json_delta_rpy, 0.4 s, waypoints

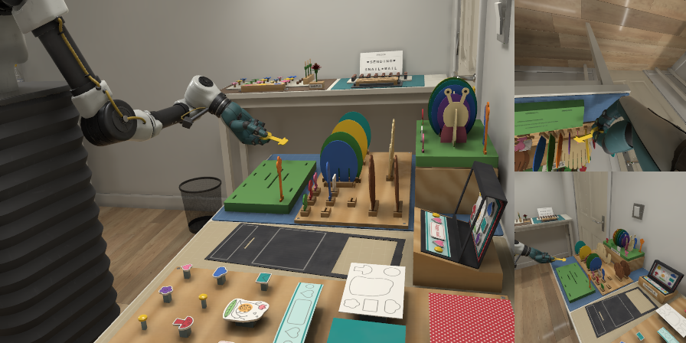R 386 -501 72, -24 -97 -11, 50 -3 -86, 0, tips 15 40 123, 22 52 126, 5 53 125, -10 43 56, -22 42 51. Base. Camera -705 -1066 383, 83 45 -31, 45 -89 -9

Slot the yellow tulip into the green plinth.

{"arm": {"position": {"x": -20.6, "y": -26.3, "z": 14.9}, "rotation": {"roll": 5.2, "pitch": -19.7, "yaw": -18.4}, "thumb": {"thumb_x": 2.3, "thumb_y": 17.5, "thumb_z": -7.3}, "index": {"index_x": -1.6, "index_y": -10.4, "index_z": -4.5}, "middle": {"middle_x": -0.1, "middle_y": -7.3, "middle_z": -3.9}, "ring": {"ring_x": -0.2, "ring_y": -0.2, "ring_z": -0.1}, "little": {"little_x": 0.5, "little_y": 0.0, "little_z": 0.3}}}
